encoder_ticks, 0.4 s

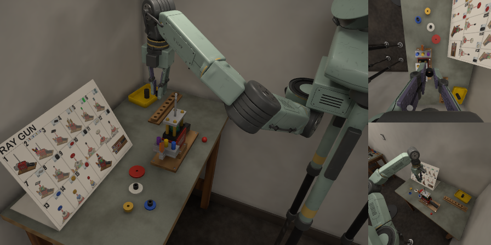R joints -76 116 69 91 62 108 60, 654 186 1087, 0 1 -100, 100 8 0, 16. Torso joints 614. Base. Camera 244 870 1571, 33 -72 -61, -89 -45 6
1185,3373,2831,3086,2752,3280,2735,16,614,0,0,2048

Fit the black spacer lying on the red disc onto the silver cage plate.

1201,3354,2771,3193,2718,3285,2593,13,614,0,0,2048
